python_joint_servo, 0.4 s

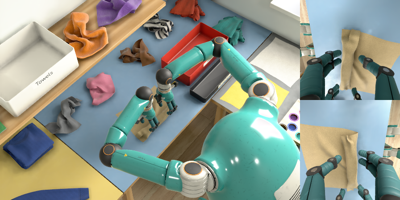R joints 105 50 -70 106 -92 90 81, 470 -70 56, -3 0 -100, -100 3 3, 41, tips 0 -29 146, 12 29 147, -12 29 147. L joints 104 47 -68 104 -94 93 81, 475 56 58, -1 0 -100, 100 3 -1, 42, tips 0 30 146, 12 -29 147, -12 -29 147. Torso joints 364. Base. Camera -197 725 1614, 40 -41 -82, -76 -65 -4
right.servo_j([1.833, 0.879, -1.230, 1.857, -1.605, 1.576, 1.411])
right.gripper.move(0.041)
right.move_thumb(0.000, -0.029, 0.146)
right.move_index(0.012, 0.029, 0.147)
right.move_middle(-0.012, 0.029, 0.147)
left.servo_j([1.808, 0.824, -1.180, 1.823, -1.645, 1.619, 1.417])
left.gripper.move(0.042)
left.move_thumb(0.000, 0.030, 0.146)
left.move_index(0.012, -0.029, 0.147)
left.move_middle(-0.012, -0.029, 0.147)
torso.move(0.364)
base.move(0.000, 0.000, 0.000)

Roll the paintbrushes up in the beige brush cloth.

right.servo_j([1.826, 0.914, -1.211, 1.755, -1.584, 1.576, 1.490])
right.gripper.move(0.034)
right.move_thumb(0.000, -0.026, 0.145)
right.move_index(0.012, 0.025, 0.146)
right.move_middle(-0.012, 0.025, 0.146)
left.servo_j([1.823, 0.808, -1.168, 1.674, -1.637, 1.625, 1.449])
left.gripper.move(0.034)
left.move_thumb(0.000, 0.027, 0.145)
left.move_index(0.012, -0.025, 0.147)
left.move_middle(-0.012, -0.025, 0.147)
